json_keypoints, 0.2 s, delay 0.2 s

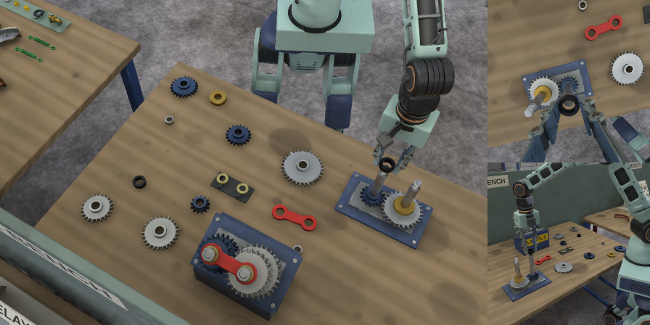R 519 156 204, 0 0 -100, -45 -89 0, 34. Base. Camera 1111 -132 1131, -52 -3 -85, -6 100 0
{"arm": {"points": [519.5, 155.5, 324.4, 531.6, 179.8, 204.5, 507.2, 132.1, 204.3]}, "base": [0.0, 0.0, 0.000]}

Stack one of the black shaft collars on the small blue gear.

{"arm": {"points": [520.2, 155.4, 297.8, 530.1, 175.5, 177.9, 510.2, 136.3, 177.8]}, "base": [0.0, 0.1, 0.000]}
